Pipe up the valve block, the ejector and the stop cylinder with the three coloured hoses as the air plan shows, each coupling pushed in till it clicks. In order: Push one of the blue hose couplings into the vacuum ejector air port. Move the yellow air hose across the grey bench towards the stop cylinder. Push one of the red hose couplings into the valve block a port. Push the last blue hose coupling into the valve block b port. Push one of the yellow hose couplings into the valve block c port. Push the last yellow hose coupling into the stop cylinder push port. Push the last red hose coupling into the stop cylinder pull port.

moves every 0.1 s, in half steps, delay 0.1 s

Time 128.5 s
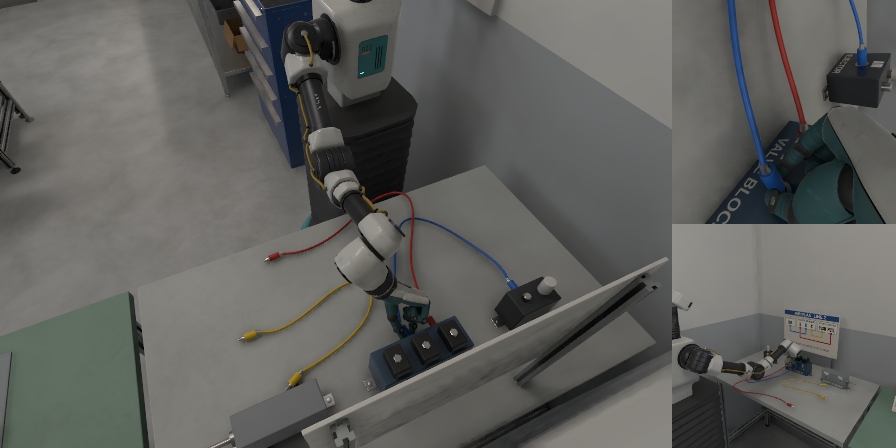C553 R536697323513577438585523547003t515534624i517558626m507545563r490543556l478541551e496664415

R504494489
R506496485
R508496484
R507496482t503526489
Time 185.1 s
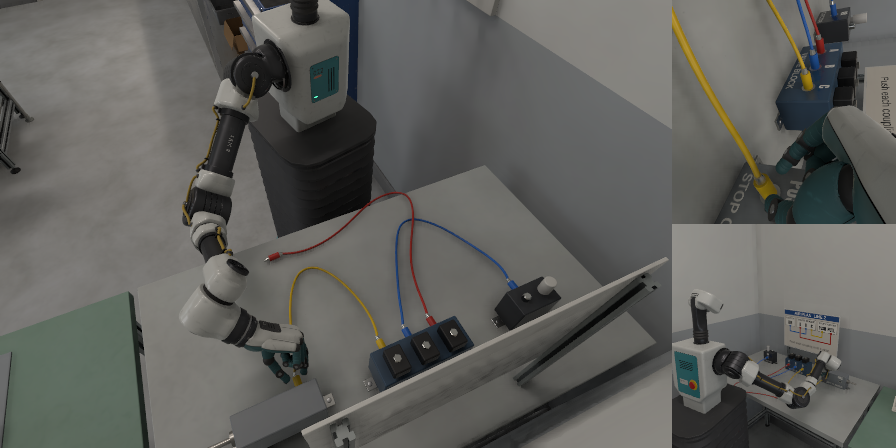C553 R477691301524579443592500540014t513527624i515567626m507544565r490542557l478541552e421672389

R492444552500540503500r500499504l500499503
R497468545500552503500i500499500m499500506r500500504l500500503
R497490542498558501500m499500505r500500502l500500502
R495502542497562500500m500500502r500500502
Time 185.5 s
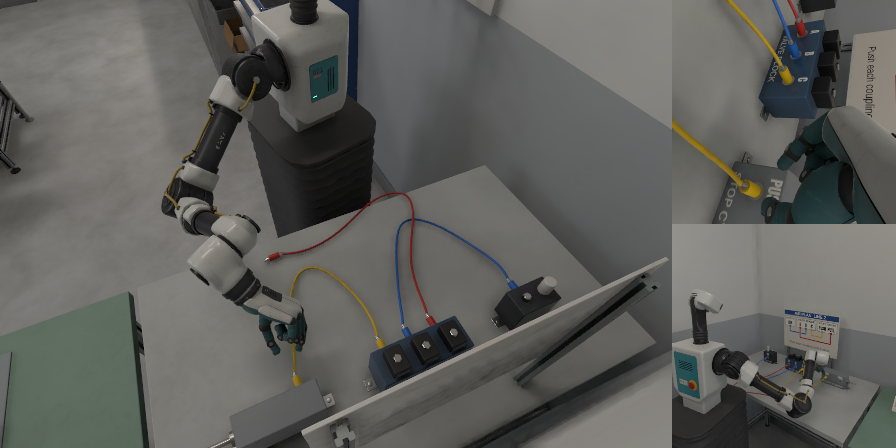C553 R474682310507579439599503515016t515525624i515569626m507543571r490541563l478540557e408671396

R484510545497564500500m500501502r500500502
R476514547498564497500r500500502l500500501
R468520550498564497500r500499501
R462522555496564498500
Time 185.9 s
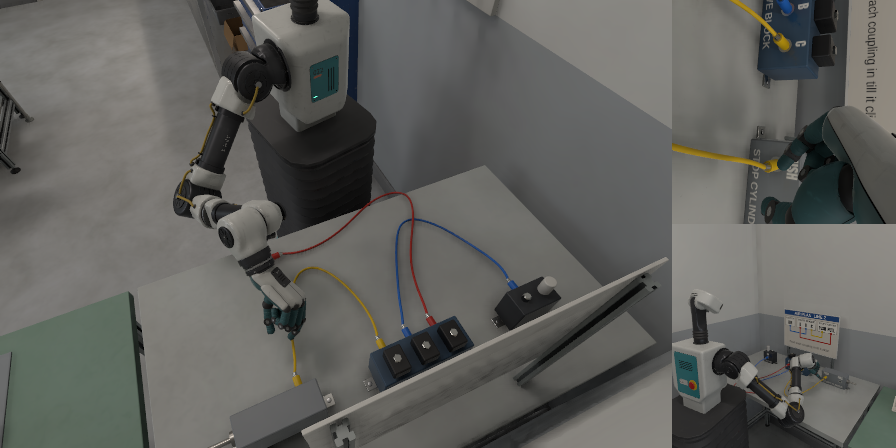C553 R469685320479578441594501467016t515526625i515568625m506544574r490541566l478540559e409681405

R457524559496564498500l501499501
R454524561496564498500
R452524562497564500500
R451526564498564501500
